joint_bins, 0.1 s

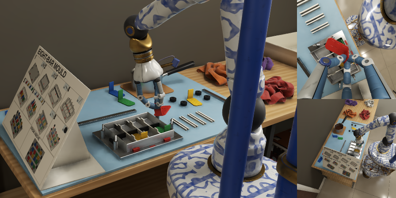R joints -23 7 -3 120 -7 68 -100, 345 77 148, -19 -20 -96, -56 83 -6, 0, tips 0 -8 146, 5 6 144, -6 6 144. Torso joints 445. Base. Camera -595 789 701, 74 -53 -41, -57 -82 4

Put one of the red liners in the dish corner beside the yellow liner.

125 135 136 120 129 132 101 46 128 128 128 128 128 128 128 128 128 128 128 128 128
